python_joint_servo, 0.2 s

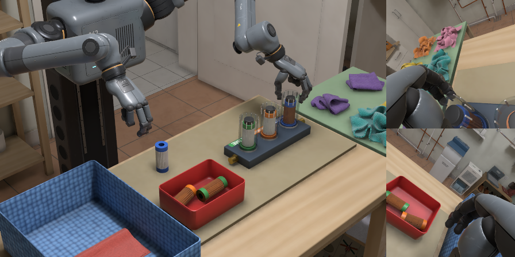R joints 68 87 -47 112 -101 75 -135, 537 -207 1078, 0 0 -100, 100 0 0, 48, tips 17 14 123, 26 79 125, 6 79 125, -13 40 67. L joints 109 88 -120 119 62 -64 100, 592 348 981, -1 -1 -100, -77 -64 1, 50, tips 17 -13 124, 26 -79 125, 6 -80 124, -13 -42 57. Torso joints 612. Base. Camera 1738 -1019 1990, -64 54 -54, 65 76 -1
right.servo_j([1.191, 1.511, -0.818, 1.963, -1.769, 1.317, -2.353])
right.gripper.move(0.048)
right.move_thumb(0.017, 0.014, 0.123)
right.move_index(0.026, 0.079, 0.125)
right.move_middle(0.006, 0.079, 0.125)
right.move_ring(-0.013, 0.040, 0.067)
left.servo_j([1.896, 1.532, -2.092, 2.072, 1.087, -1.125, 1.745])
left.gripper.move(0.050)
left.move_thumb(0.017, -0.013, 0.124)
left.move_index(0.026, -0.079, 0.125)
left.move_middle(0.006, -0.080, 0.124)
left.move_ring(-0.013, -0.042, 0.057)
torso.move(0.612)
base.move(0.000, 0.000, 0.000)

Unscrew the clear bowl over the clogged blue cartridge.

right.servo_j([1.192, 1.510, -0.818, 1.965, -1.770, 1.319, -2.351])
right.move_index(0.027, 0.079, 0.125)
right.move_ring(-0.013, 0.040, 0.066)
left.servo_j([1.890, 1.369, -2.047, 1.963, 1.261, -1.406, 2.121])
left.gripper.move(0.035)
left.move_thumb(0.018, -0.033, 0.121)
left.move_index(0.025, -0.068, 0.123)
left.move_middle(0.006, -0.070, 0.122)
